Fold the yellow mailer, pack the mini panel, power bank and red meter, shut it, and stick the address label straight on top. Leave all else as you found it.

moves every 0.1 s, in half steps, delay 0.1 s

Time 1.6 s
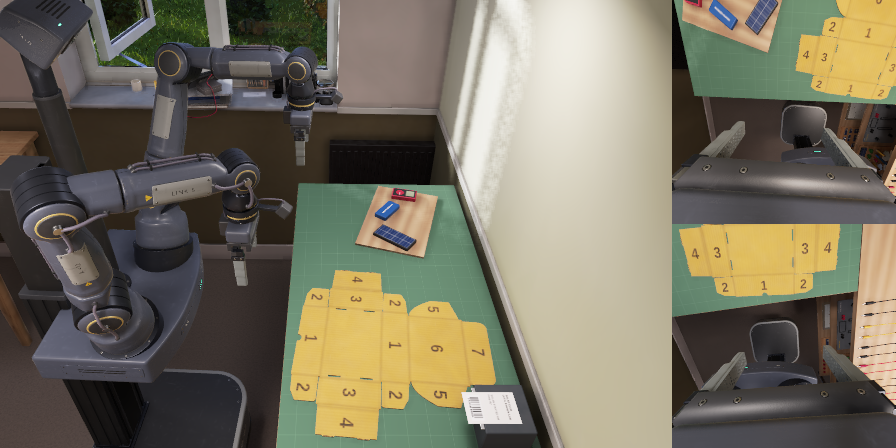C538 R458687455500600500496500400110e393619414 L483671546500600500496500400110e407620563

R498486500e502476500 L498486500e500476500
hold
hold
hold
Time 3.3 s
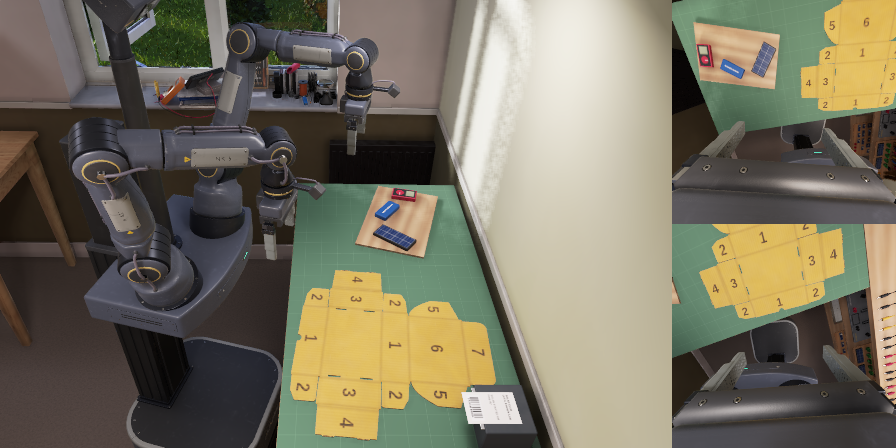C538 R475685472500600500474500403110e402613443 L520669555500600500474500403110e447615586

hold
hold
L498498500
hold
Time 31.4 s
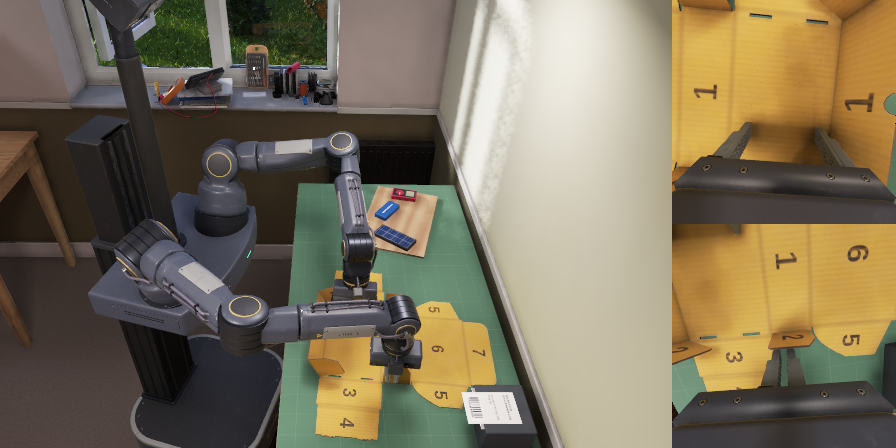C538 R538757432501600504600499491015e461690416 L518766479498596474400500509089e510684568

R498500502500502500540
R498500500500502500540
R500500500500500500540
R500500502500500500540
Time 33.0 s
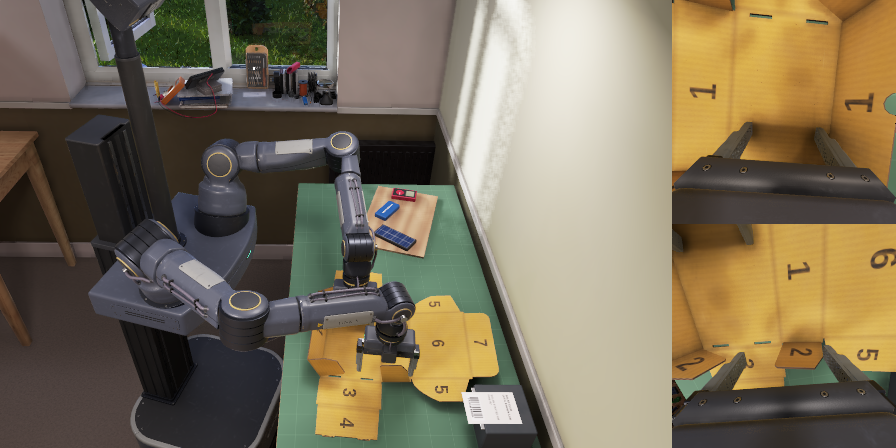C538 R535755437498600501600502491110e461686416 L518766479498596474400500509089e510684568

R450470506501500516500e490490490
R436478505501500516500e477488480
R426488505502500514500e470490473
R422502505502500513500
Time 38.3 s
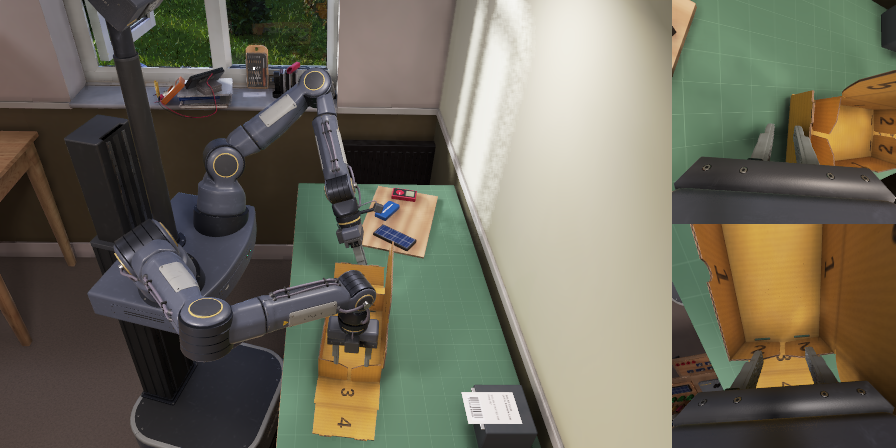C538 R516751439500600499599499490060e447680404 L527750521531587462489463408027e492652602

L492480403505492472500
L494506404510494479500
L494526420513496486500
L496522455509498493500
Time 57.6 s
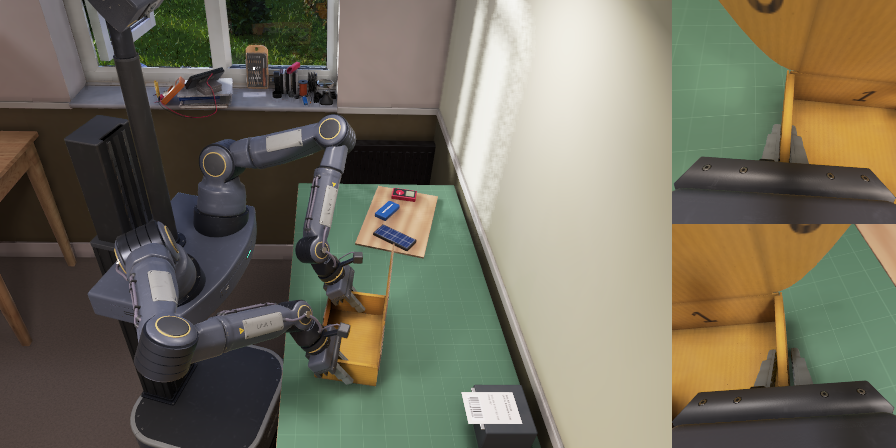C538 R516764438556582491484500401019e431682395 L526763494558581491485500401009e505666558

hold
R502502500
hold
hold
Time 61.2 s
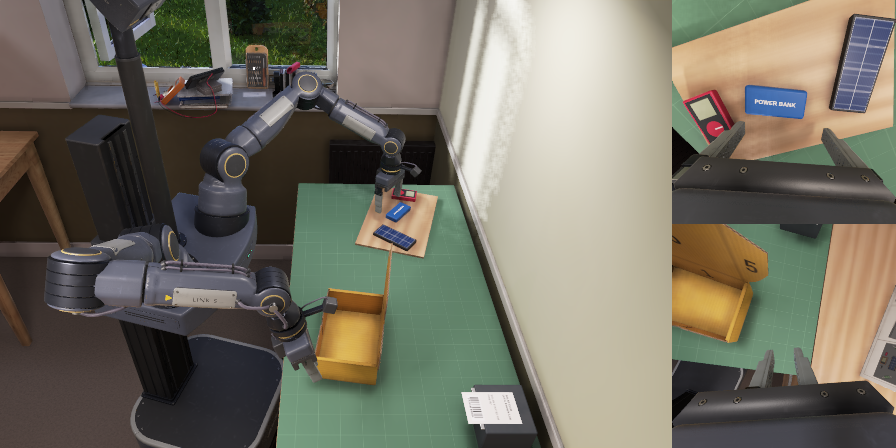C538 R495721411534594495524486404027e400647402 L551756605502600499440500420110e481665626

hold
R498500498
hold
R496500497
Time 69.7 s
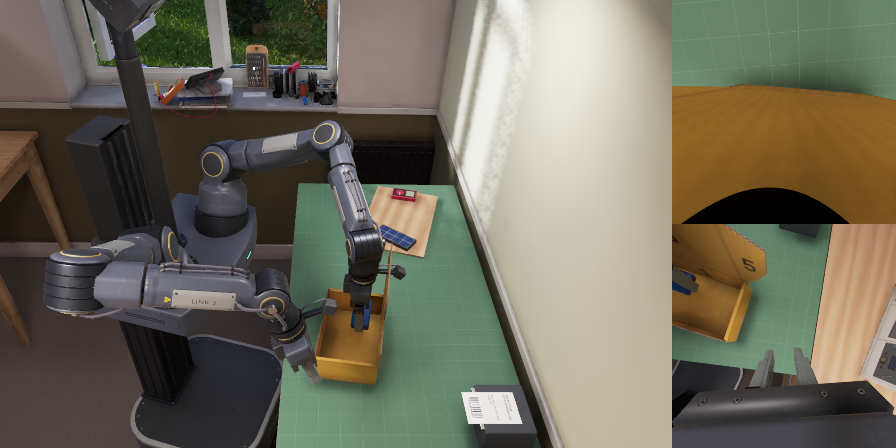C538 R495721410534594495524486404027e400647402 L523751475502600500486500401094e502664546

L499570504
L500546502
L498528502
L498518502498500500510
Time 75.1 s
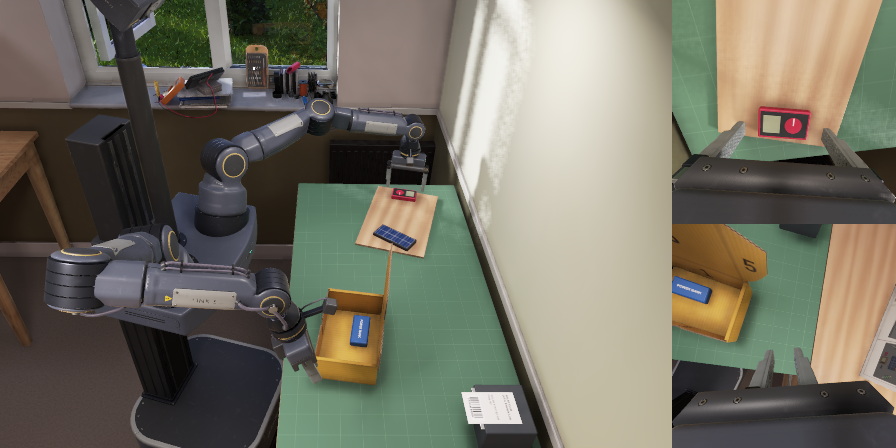C538 R495721411534594495524486404027e400647402 L568755629499600498402500521110e491685622

L496496497
hold
hold
hold
L498524502
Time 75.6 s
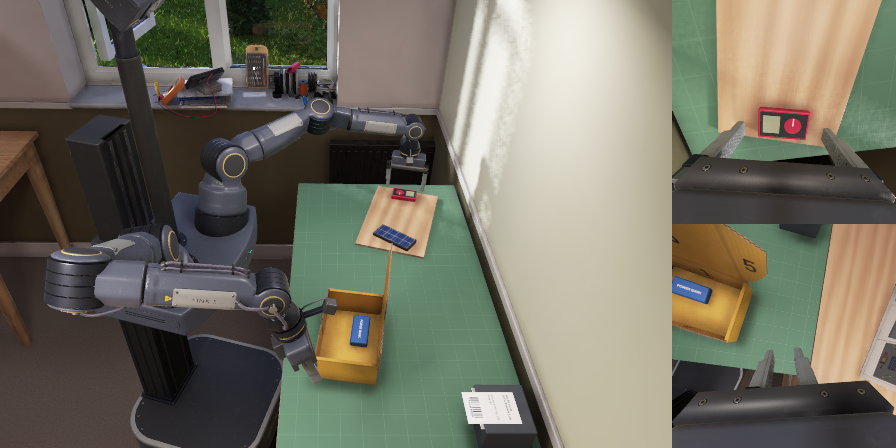C538 R495721411534594495524486404027e400647402 L568755629500600498402500521110e491684622

L497546504
L497546504
L498534502
L498516500
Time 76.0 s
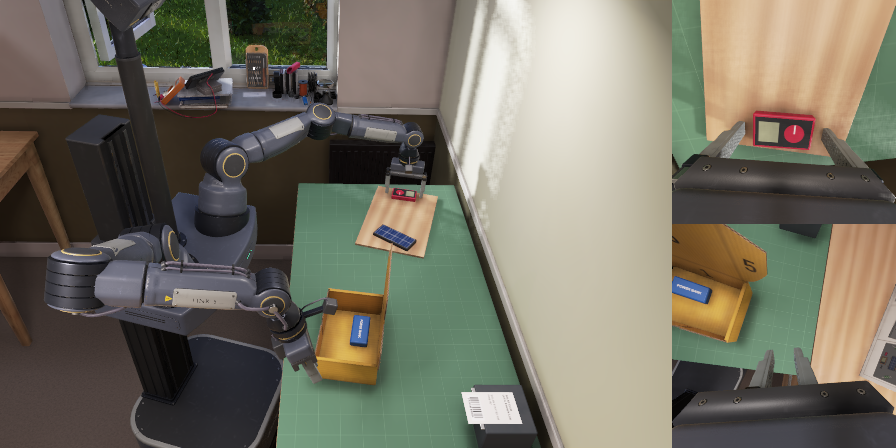C538 R495721411534594495524486404027e400647402 L568763630499600498402500521110e492689622

hold
hold
L498498500500502500461
hold
hold
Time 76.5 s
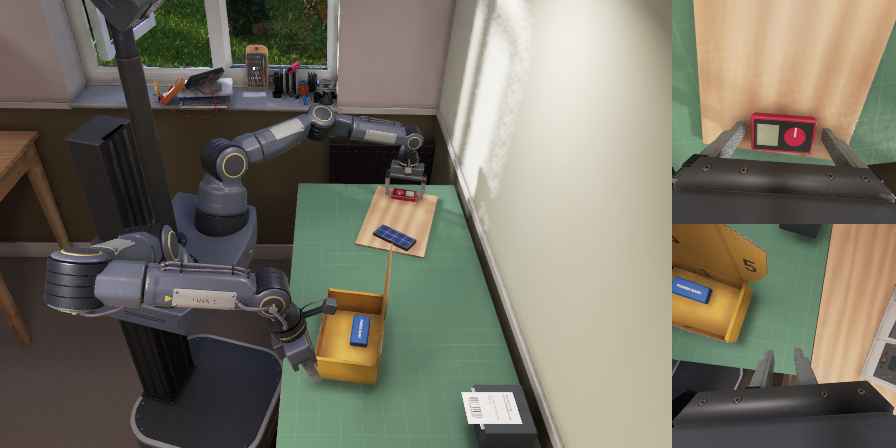C538 R495721411534594495524486404027e400647402 L568765630499600498402500522110e492690622

hold
hold
hold
hold
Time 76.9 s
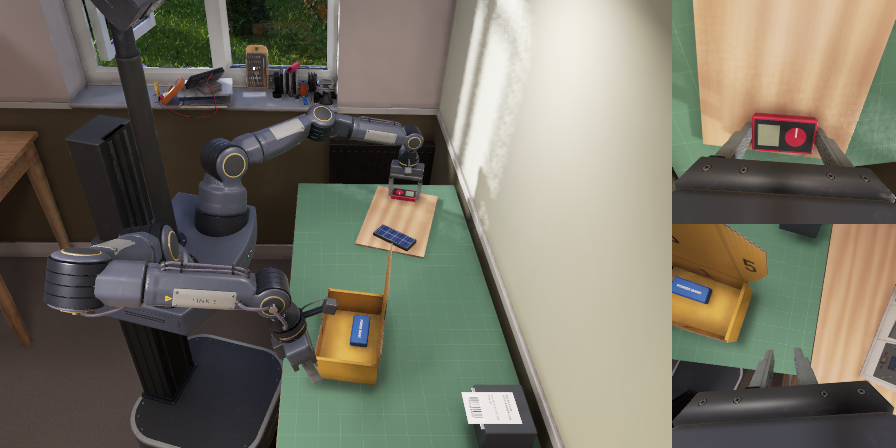C538 R495721411534594495524486404027e400647402 L568765630499600498402500522085e492690622

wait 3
L498452500
L498406500500498500500
L495386495500492500500e492446501
L489394482500486500500
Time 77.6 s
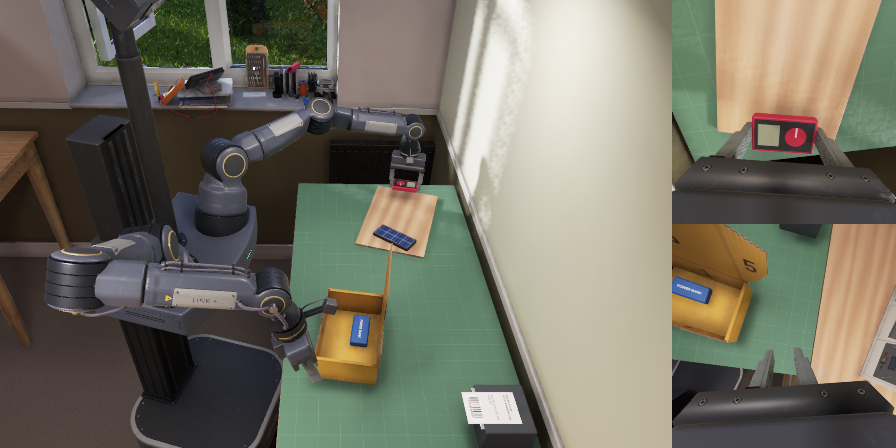C538 R495721411534594495524486404027e400647402 L568752630499600498402500520085e491684622

L477416455500476500500
L464444429498466500500
L455470411498462500500
L450488402500460500500e472456509
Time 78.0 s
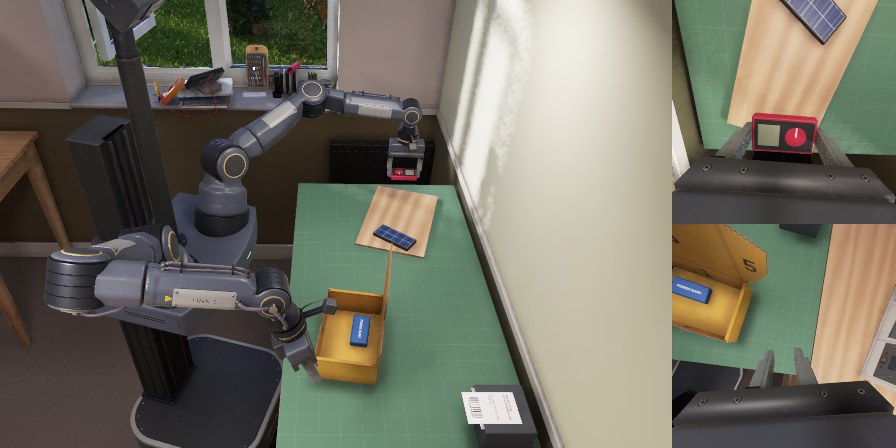C538 R495721411534594495524486404027e400647402 L563737618500600498400500500085e486671624

L450498402500460502500
L452500402498462502500
L452498402498462500500
L450498402500460500500e497468483
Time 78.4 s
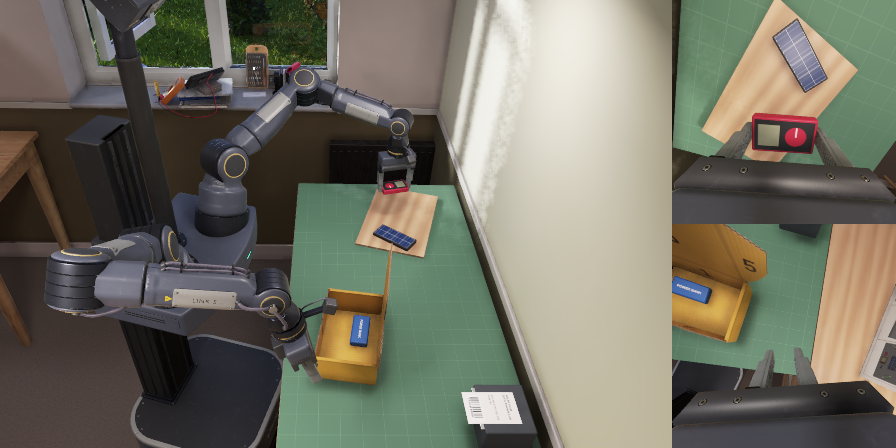C538 R495721411534594495524486404027e400648402 L553736597501600498404500471085e481661625

L452498404500462500500e503474480
L452498402498462500500e506474475
L452498402498462500500e510474467
L452498400500460502500e515478462
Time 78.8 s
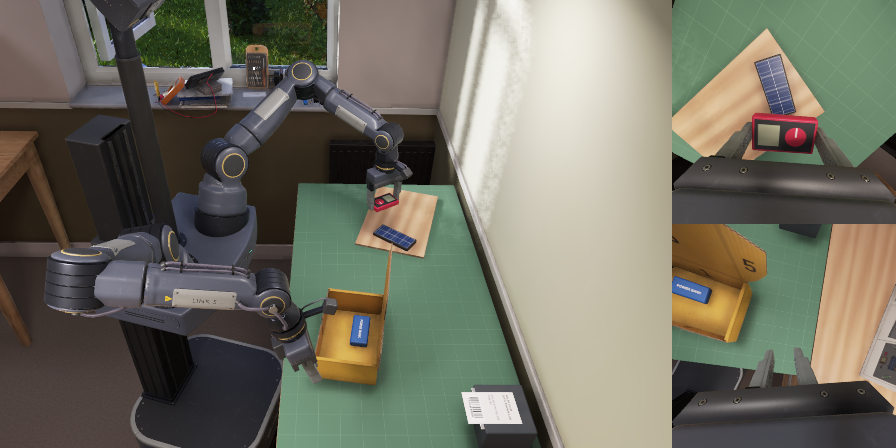C538 R495721410534594495524486404027e400647402 L544736578502600498414501448085e480654620

L456498405500460502500e519482459
L456500405500462500500e522484457
L454500401500462500500e525486451
L457498399498460500500e528490446
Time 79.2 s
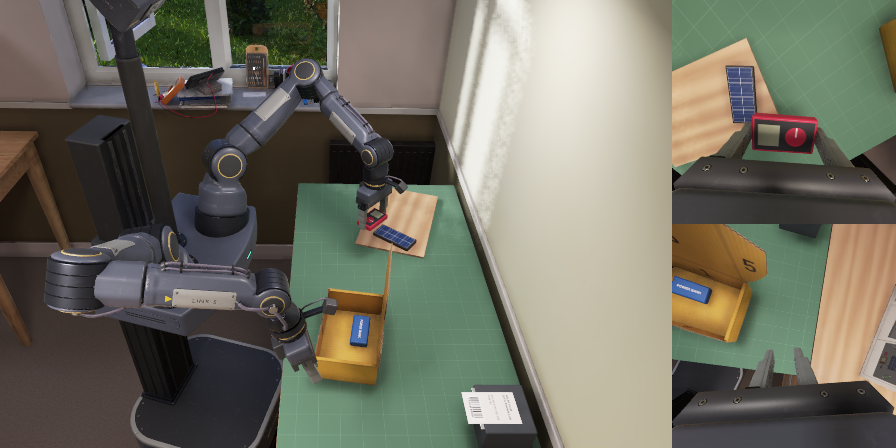C538 R495721410534594495524486404027e400648402 L533737554502600499436500423085e484650612

L456500401498460500500e528492442
L458500403500462500500e529494436
L458500401500460500500e528496430
L460500402498462500500e525500427
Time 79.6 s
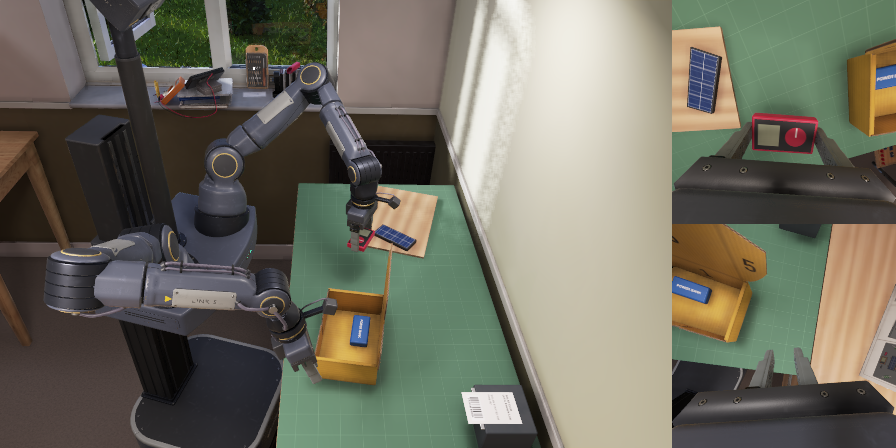C538 R495721410534594495524486404027e400647402 L524737532502600500461501408085e490647599

L459500399498464500500e524502421
L461500400500468500500e522506419
L464502402500482500500e523512417
L465502398e519518414
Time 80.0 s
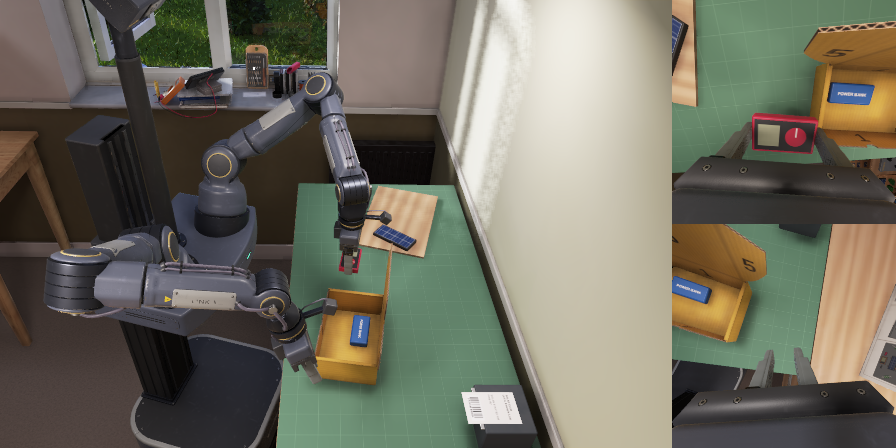C538 R495721410534594495524486404027e400647402 L517737513502600500483500401085e495647582

L466502401e515520415
L468506401
L477518401
L485528410
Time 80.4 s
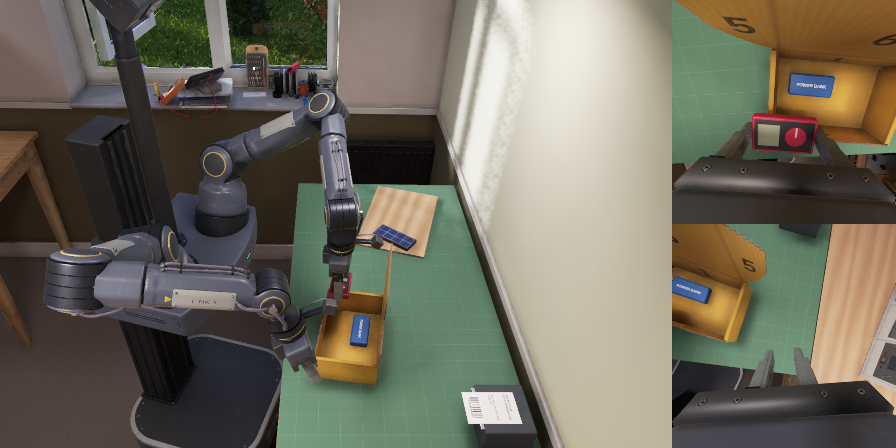C538 R495721410534594495524486404027e400647402 L510738490502600500486501401085e499651562

L491520444
hold
hold
hold
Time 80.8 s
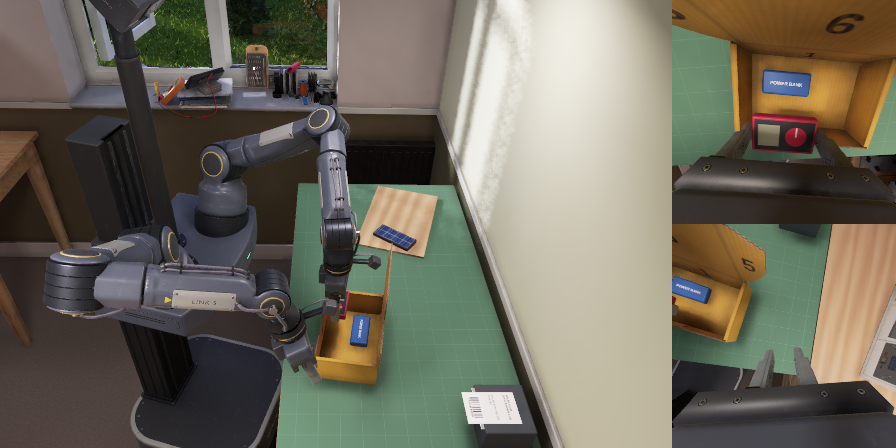C538 R495721410534594495524486404027e400647402 L508743477502600500485500401085e499656550

L500498502
hold
L499498504
L501498504
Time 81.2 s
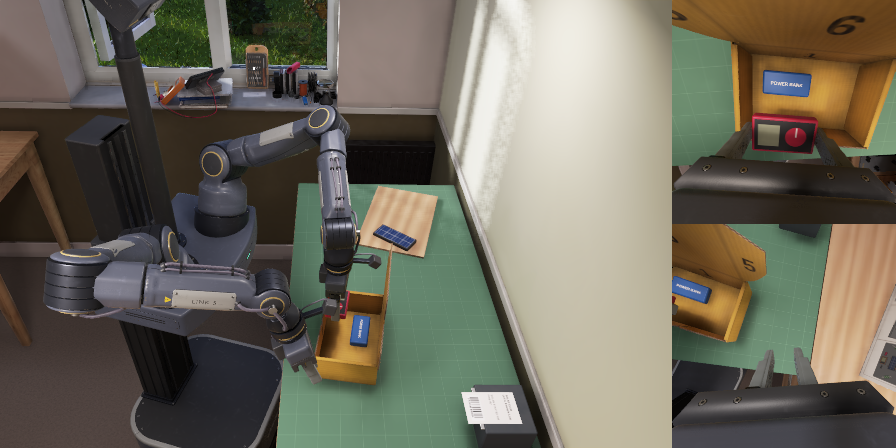C538 R495721410534594495524486404027e400647402 L508743477502600500485500401085e499656550

hold
hold
hold
L506524501e509520497
L512554502e516538491
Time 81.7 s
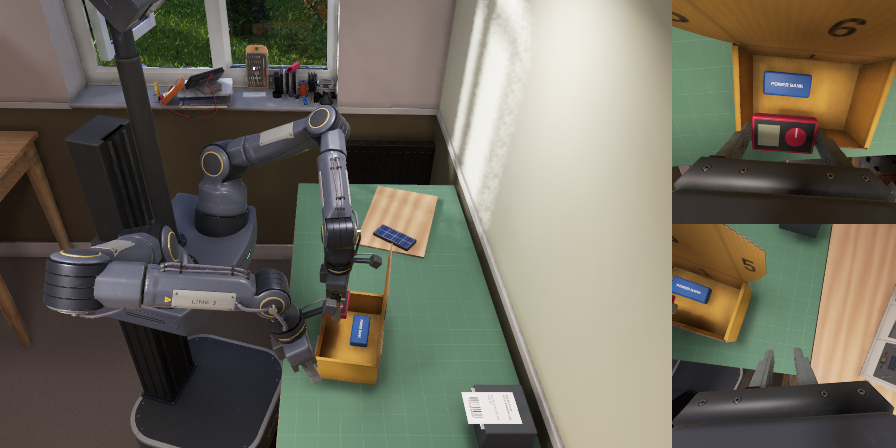C538 R495721410534594495524486404027e400647402 L509743477502600500485500401085e499656550

L508576501e517546487
L502580502
L497568504
L500548502
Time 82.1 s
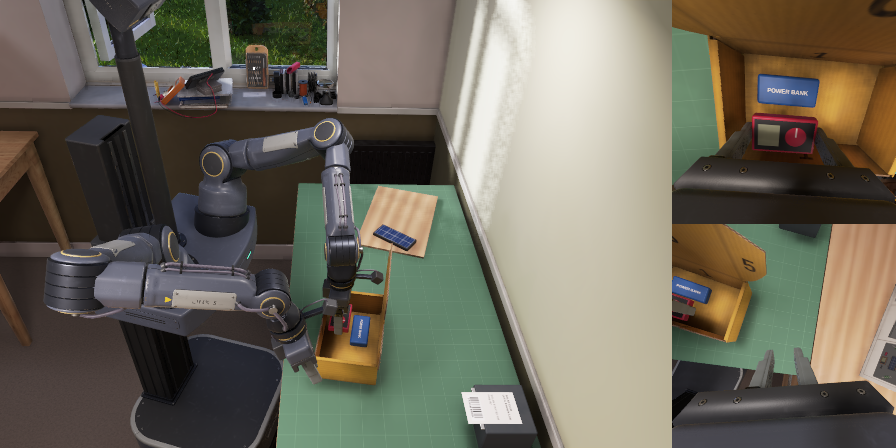C538 R495721410534594495524486404027e400647402 L510755477502600500485500401085e502665547

L498530502
L498518502500500500510
L500506502500500500506
hold
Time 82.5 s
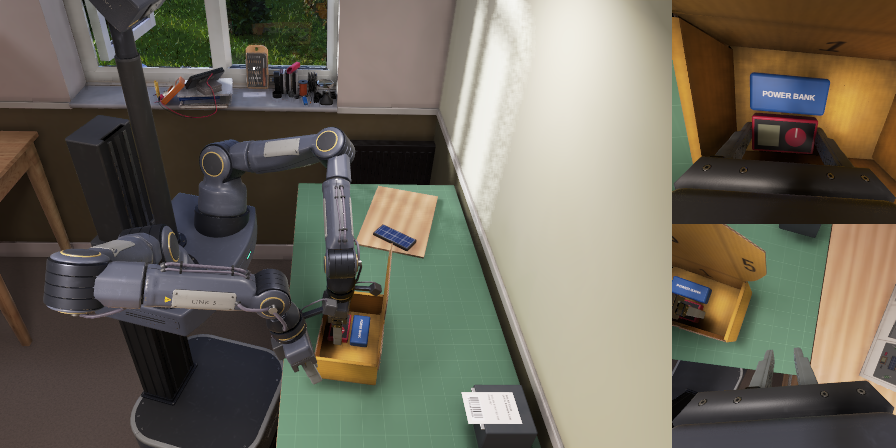C538 R495721410534594495524486404027e400647402 L510766477502600500485500401085e503669545

hold
hold
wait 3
L497452504
L499406504e490452523
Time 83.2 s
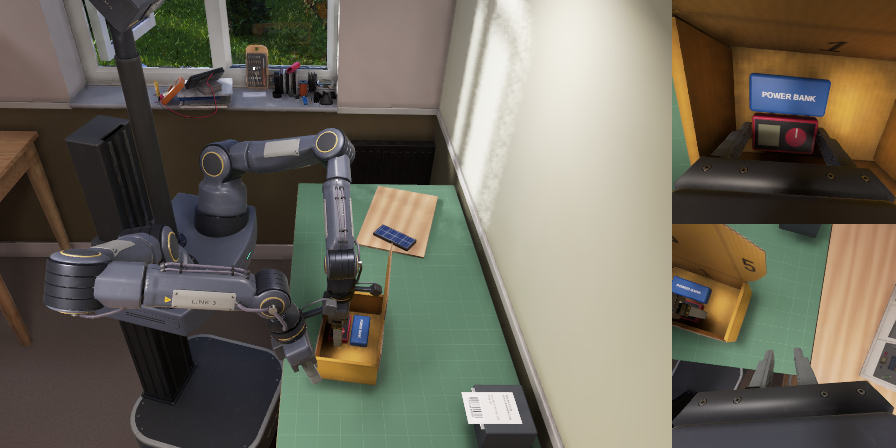C538 R495721410534594495524486404027e400647402 L510766477502600500485500401091e503669545

L499386506e487446530
L499398516e486450534
L502422549500506500500e490454557
L505454586500512500493
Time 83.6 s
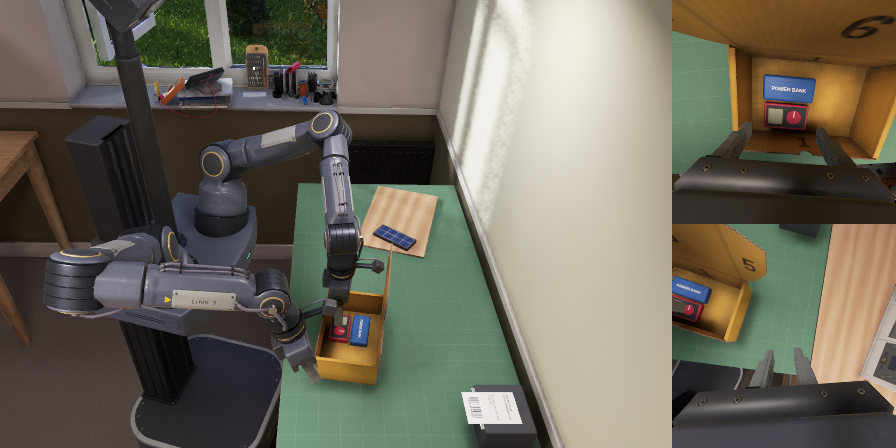C538 R495722410534594495524486404027e400647402 L510747478502600500485500401091e500658551

L508476607500514500500
L508486609500516500500
L507492611500516500500e485480597
L509492611500516502500e481486596
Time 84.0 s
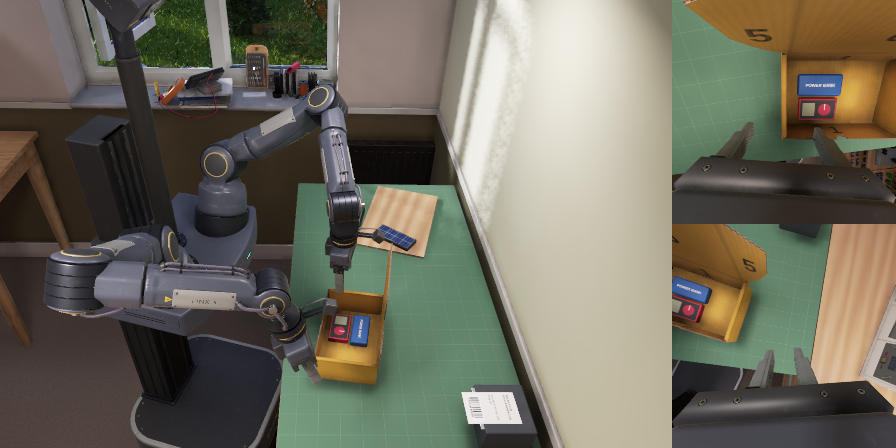C538 R495721410534594495524486404027e400647402 L512738496503600499477500403084e498649571

L522494605502514502500e477488585
L539494600502514500500e477494575
L563496580500516500500e490510557
L582498565500516500500e501522539
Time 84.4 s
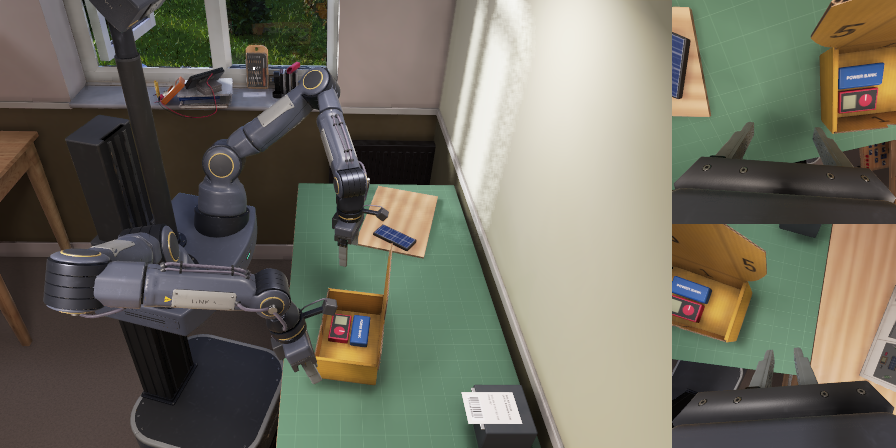C538 R495721410534594495524486404027e400648402 L517737522502600499464500407084e493646590

L586500564500516500500e507526532
L579500571500516500500e502524533
L568502585500516498500e497522538
L559502593500516498500e491518541
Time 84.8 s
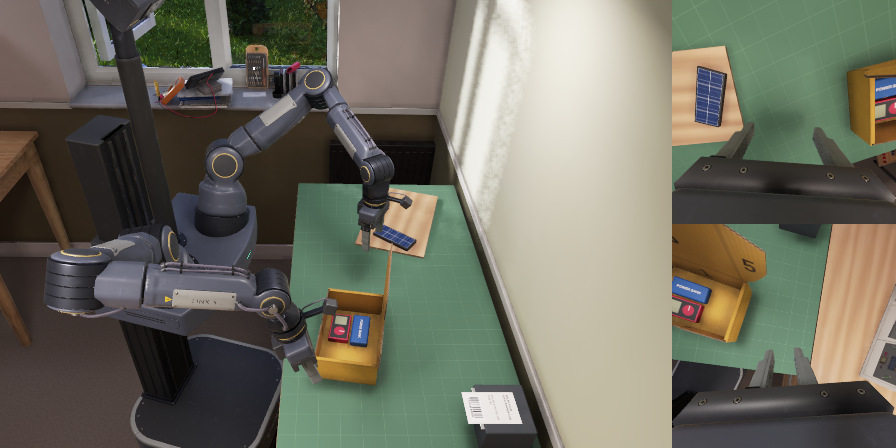C538 R495721410534594495524486404027e400647402 L533736534502600498455499411084e493651599

L553500594500514498500e489516539
L551506594502514500500e494522535
L546526587502514500500
L540550576500512500500
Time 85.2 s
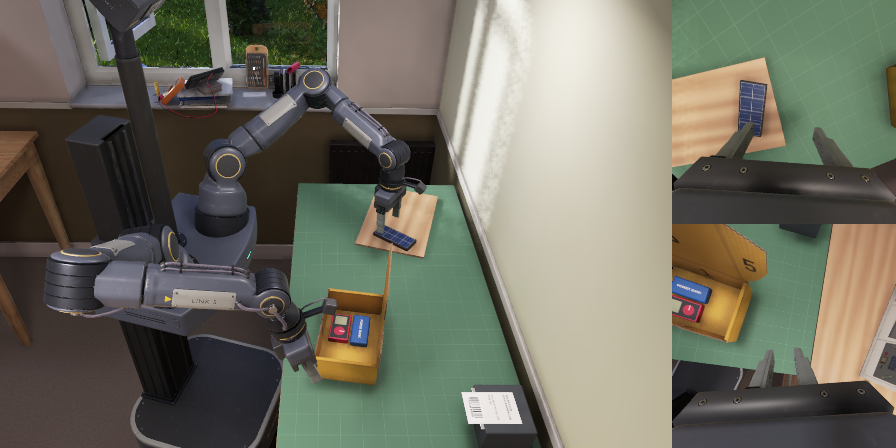C538 R495721410534594495524486404027e400647402 L547737557502600499444500417084e491655608

L529576556500508498500
L520586538
L509558520e513540506
hold
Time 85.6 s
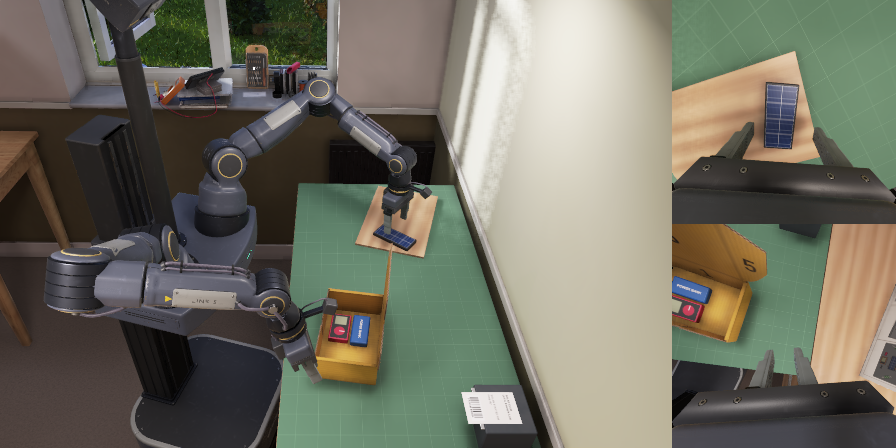C538 R495721410534594495524486404027e400647402 L554752570502600499438500421084e493665612

hold
hold
hold
hold
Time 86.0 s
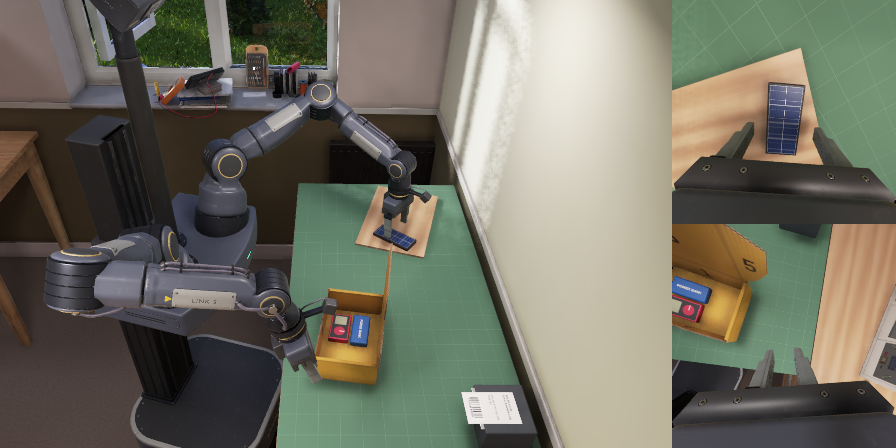C538 R495721410534594495524486404027e400647402 L555755571502600499439500421084e493667612

L498524502
L497546504
L497548504
L498532500
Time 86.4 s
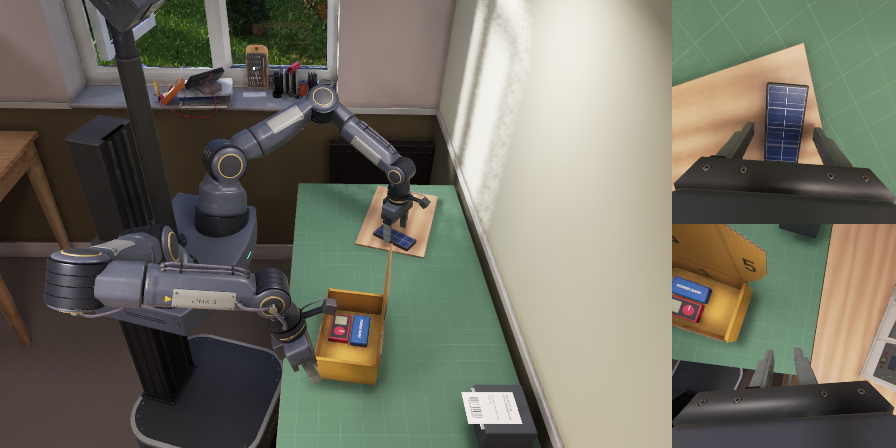C538 R495721410534594495524486404027e400648402 L555761571502600499439500421084e494669612

L498516500
hold
hold
L500498502500500500460
L500498502500500500460
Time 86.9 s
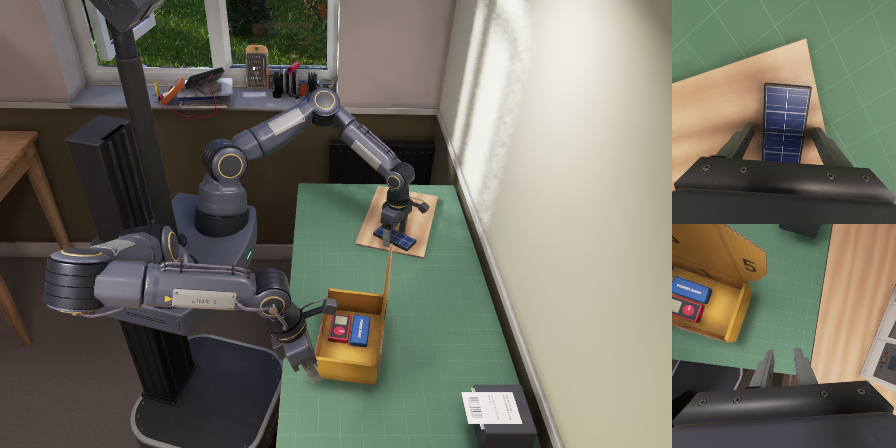C538 R495721410534594495524486404027e400647402 L555765571502600499439500421084e495672612

L498498500500500500460
hold
L498498500500500500461
hold
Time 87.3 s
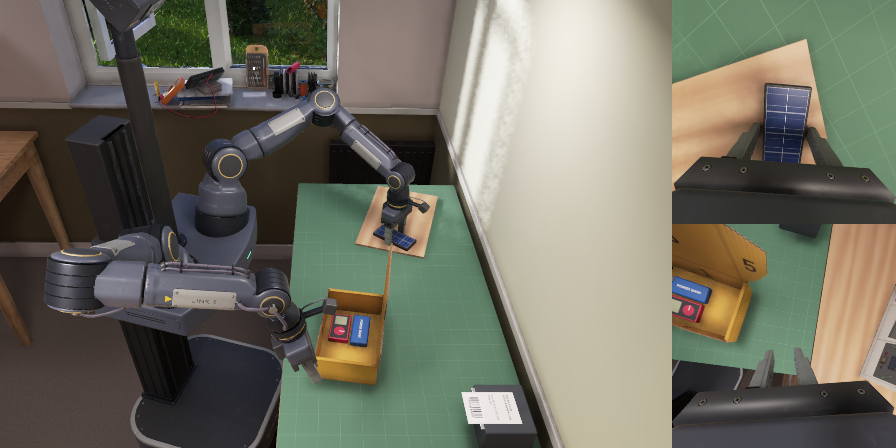C538 R495721410534594495524486404027e400647402 L555765571502600499439500421060e495672612

hold
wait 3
L498462502500496500500
L498422502500492500500e485462504
L498404500498486500500
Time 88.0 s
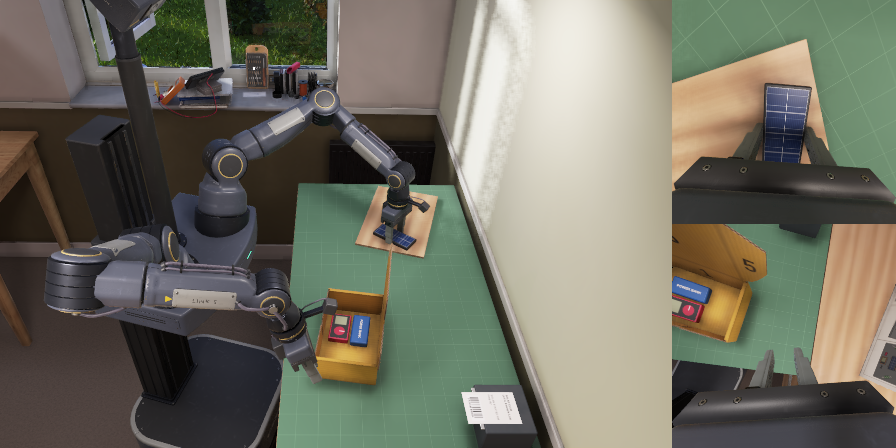C538 R495721411534594495524486404027e400648402 L555762571502600499440500420057e495670612

L498408500500480500500
L500410500500476500500
L500416500500478500500
L498446500
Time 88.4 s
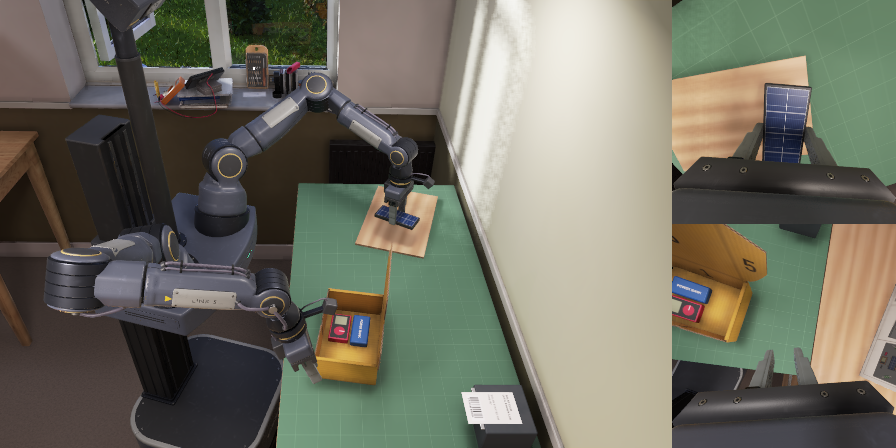C538 R495721411534594495524486404027e400647402 L555744571502600499449500414057e490659612

L498480500500496500500
hold
hold
hold
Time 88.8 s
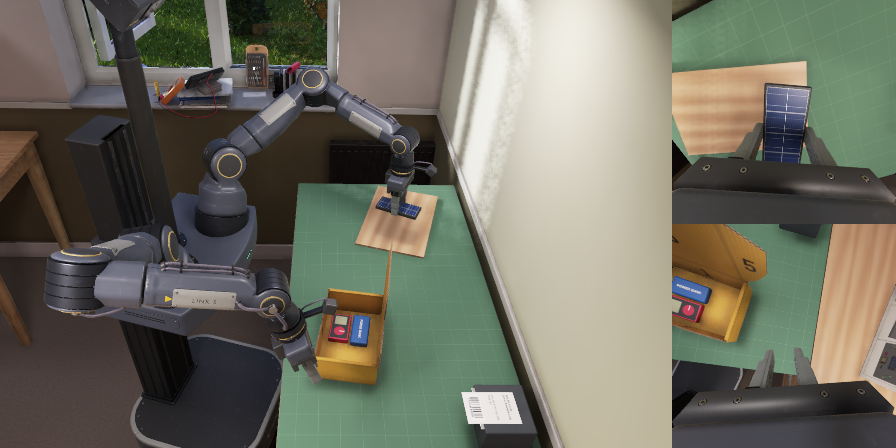C538 R495721410534594495524486404027e400647402 L555735571502600499456500410057e489655611

hold
L496500501
hold
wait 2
B499496503
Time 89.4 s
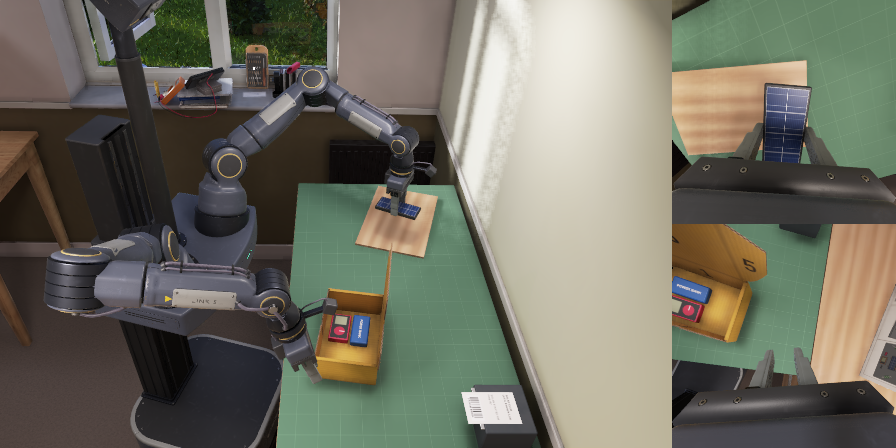C538 R495721410534594495524486404027e400647402 L554735571502600499456500410057e489655611

B496486510
B493471520
B490457528
B488449534
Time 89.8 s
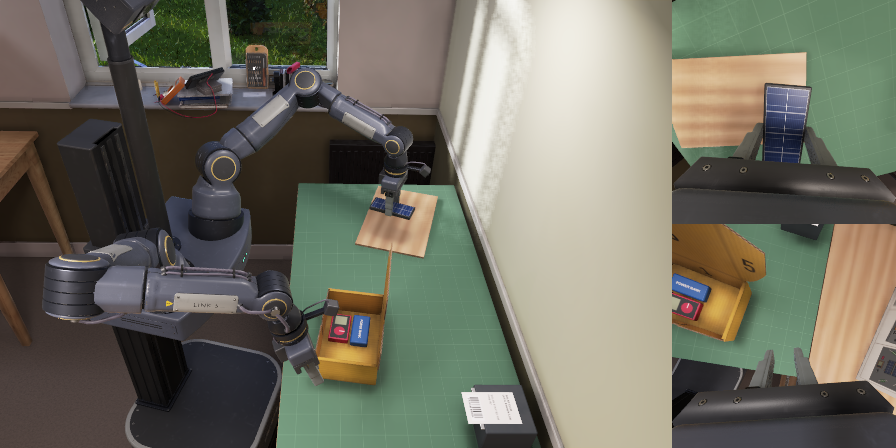C538 R496721409534594495528485405027e401647396 L550736571502600499459500409057e483655608

B487446536
B488448535
B489456530
B492467523
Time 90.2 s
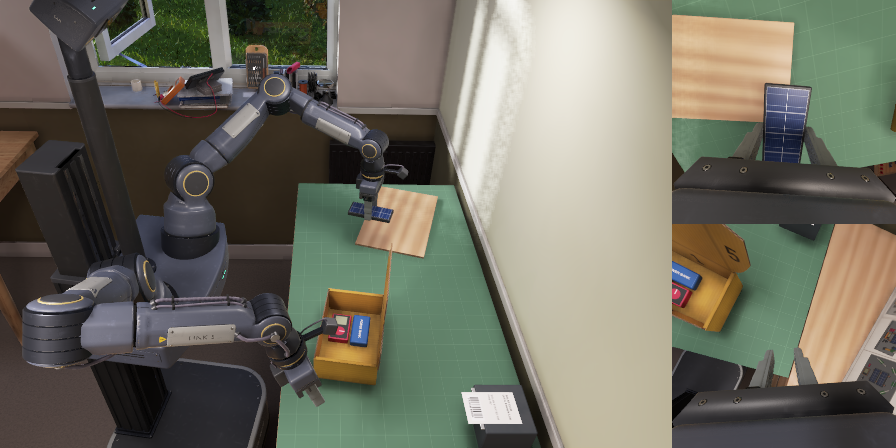C538 R496721397534594500538486409027e403647376 L532735564503600500470500405057e463655596

B495480515
hold
hold
hold
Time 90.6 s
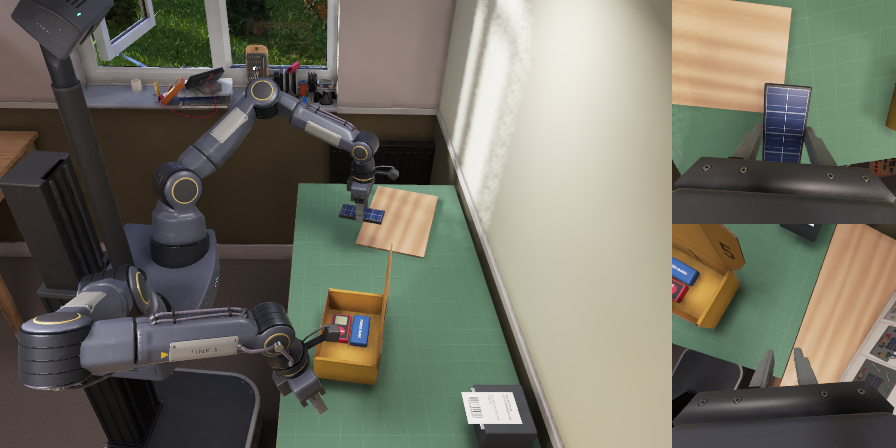C538 R498721394534594501542486410027e406647368 L527735563503600500473500404057e454655590

hold
L496496497500500500500
hold
hold
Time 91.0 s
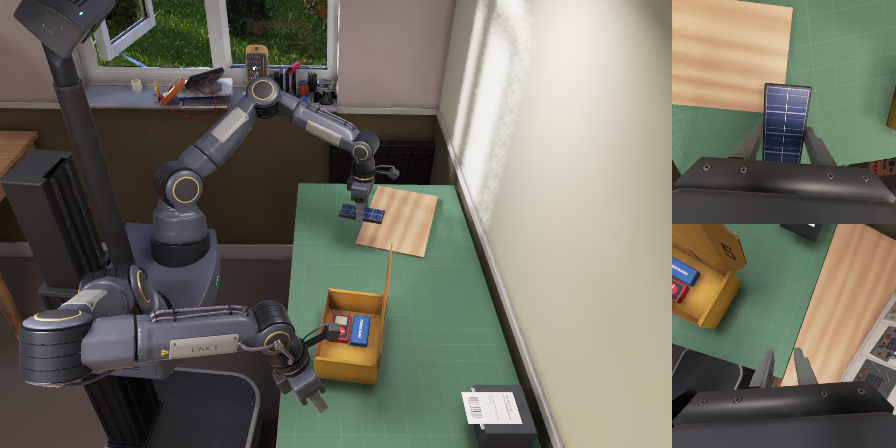C538 R497721394534594501541486410027e406647369 L527735563502600499474500404057e455655590

L489500458500498500500
L480502415500496500500
L477500397500496500500
L479500399500496500500e526498466
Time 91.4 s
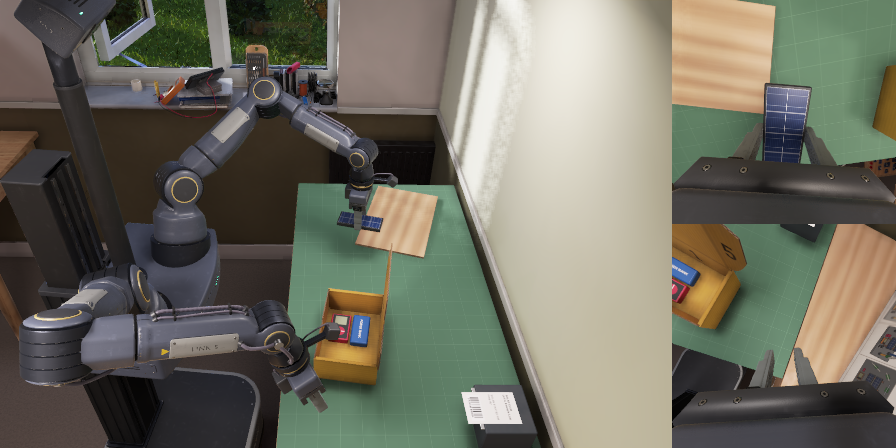C538 R497721394534594501541486410027e406647368 L524736551502600500475500403057e456653587

L479502401500496502500
L477504401500496502500
L479502401500496500500
L479502397500496500500e533504449
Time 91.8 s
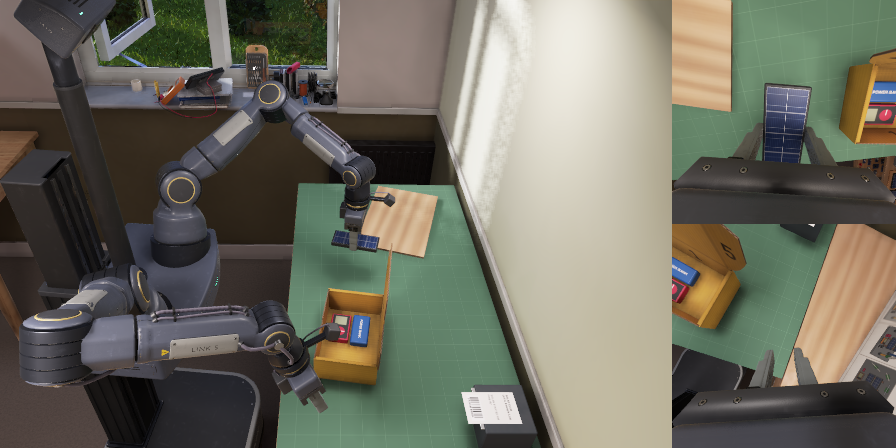C538 R498721394534594501541486410027e406647368 L520737529501600500479500402057e462652579

L481502399500496500500e533510449
L483502400498496502500
L487500400498496502500
L487500400500496500500
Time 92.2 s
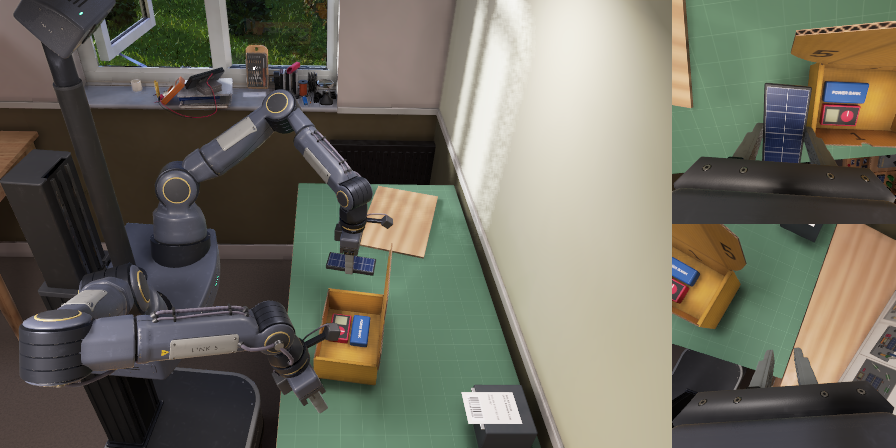C538 R497721394534594501541486410027e406647368 L517737507500600500482500402057e469654567

L487500398500496500500e529516426
L487500398500496500500e527520426
L487500400500496500500e522518423
L487502400500496500500e516518420
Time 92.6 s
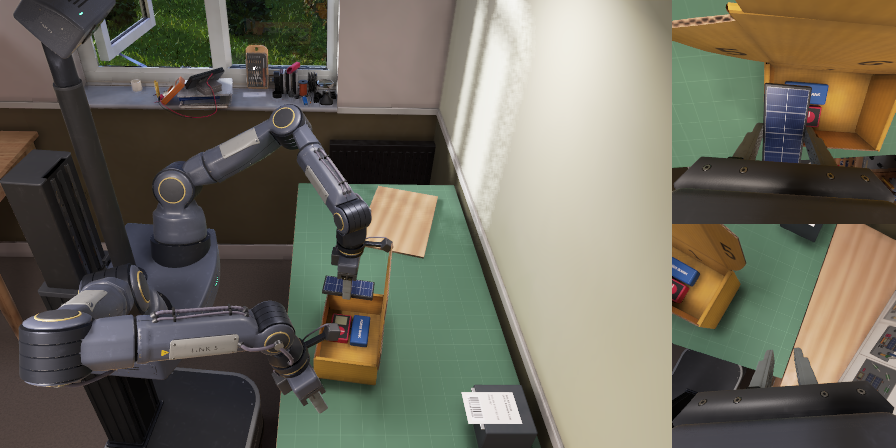C538 R498721394534594501541486410027e405647369 L514738484500600500485500401057e475656551

L487502402e512522417
L489504401e509526414
L498516406e507534414
L505526416e504540417
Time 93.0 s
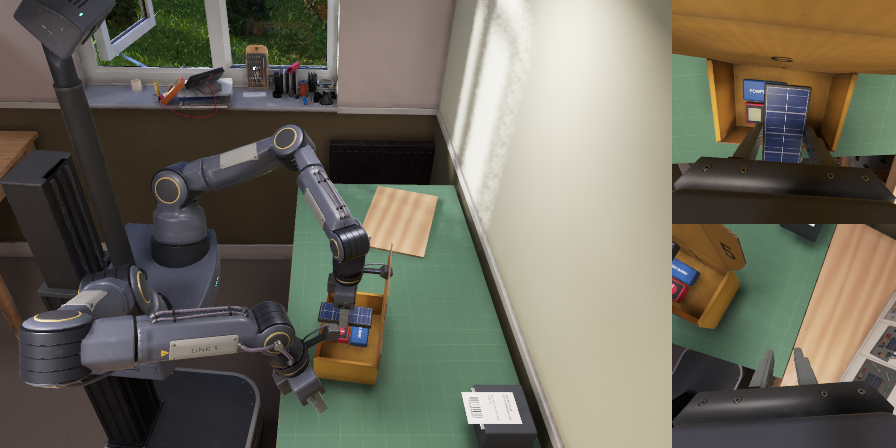C538 R497721394534594501541486410027e405647369 L512739463500600500486500401057e478661533

L503520448
hold
hold
hold
